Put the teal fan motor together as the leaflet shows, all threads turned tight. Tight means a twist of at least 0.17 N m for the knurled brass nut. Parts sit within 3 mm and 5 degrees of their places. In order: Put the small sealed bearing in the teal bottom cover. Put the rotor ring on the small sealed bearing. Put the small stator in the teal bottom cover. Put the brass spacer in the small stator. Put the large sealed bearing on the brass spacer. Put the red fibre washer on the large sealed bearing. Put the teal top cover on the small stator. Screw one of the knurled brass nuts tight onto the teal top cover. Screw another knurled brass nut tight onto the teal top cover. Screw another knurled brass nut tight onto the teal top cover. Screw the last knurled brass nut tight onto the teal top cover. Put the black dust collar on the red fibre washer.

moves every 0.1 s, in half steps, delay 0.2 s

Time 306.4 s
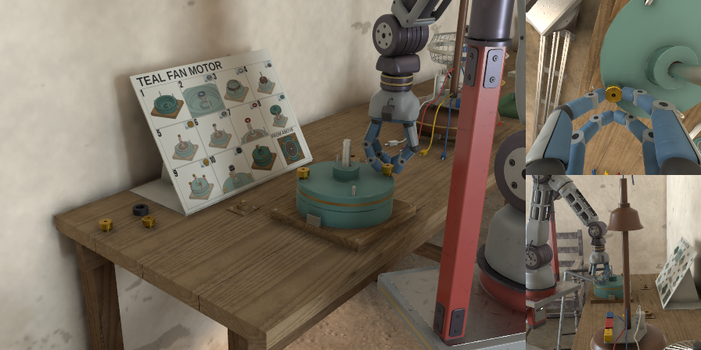C522 R562608518500600500416500554017t518484647i518518647m482506643r482494643e593477461

R509500484499618501500
R504500481499620501500
R501500482500620500500
R497500483500618500500
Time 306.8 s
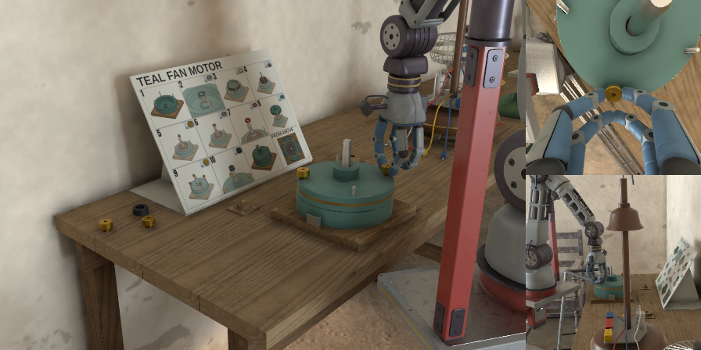C522 R564608515500600500476500597017t518484647i518518647m482506643r482494643e594476459

R492500485500618500500
R490500485499618501500
R487500488499620501500
R484500491500620500500
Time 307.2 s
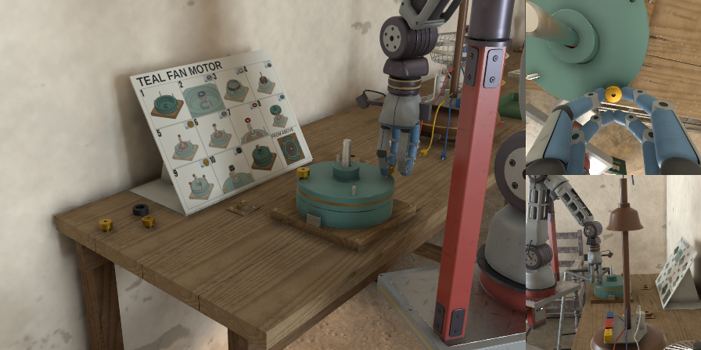C522 R563608512500600500558500581017t518484647i518517647m482506643r482494643e595476457

R483500495500620500500t501515494i499479491
R482500499501618501500i499479491
R482500502500618503500i499479491
R482500508499620501500i499479491
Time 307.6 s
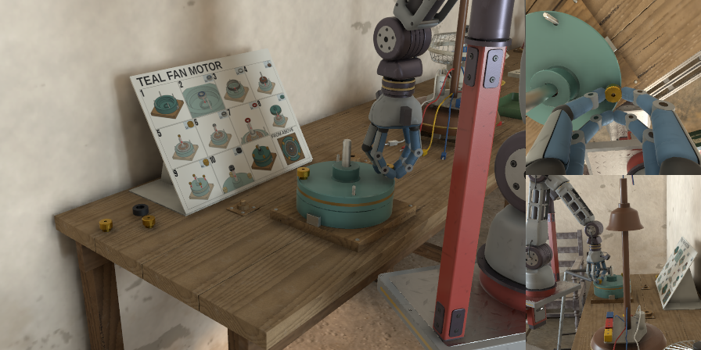C522 R560608510500600500600500508017t518484647i518517647m482506643r482494643e594476456

R485500510499612501500i499479491
R492500509500572500500i499479491
Ri499478491
Ri499479491
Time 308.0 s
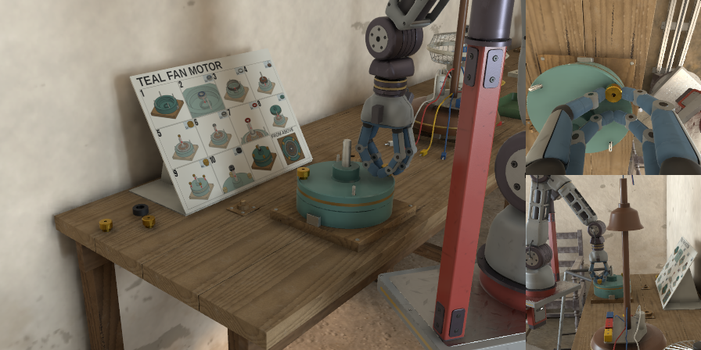C522 R556608511500600500575500433017t518484647i518517647m482506643r482494643e592476458

hold
Rt500511495i499484493m500491496r500508496
R503500500500492500500t500504499i500494498m500497499r500503499
R504500498500484500500t500499500i500500501m500501500r500499500
R506500497500474500500i500501500
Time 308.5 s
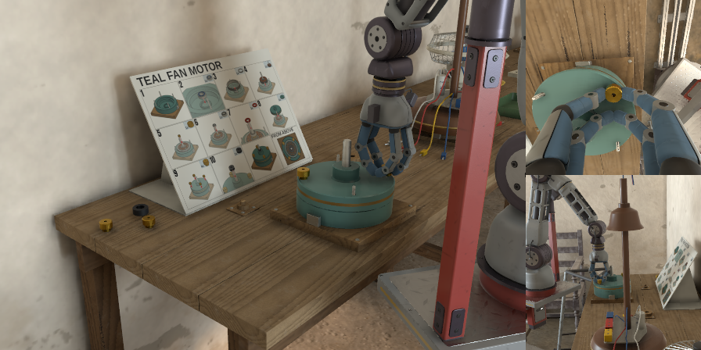C522 R556608511500600500571500430018t518484647i518518647m482506643r482494643e592476459

R507500496500460500500m500501500r500499500
R511498494500430500500t500500499i500501500
R515498492501400499500t500498500i500503500m500503500r500497500
R518498495501384499500t500495499i500505499m500509501r500491501
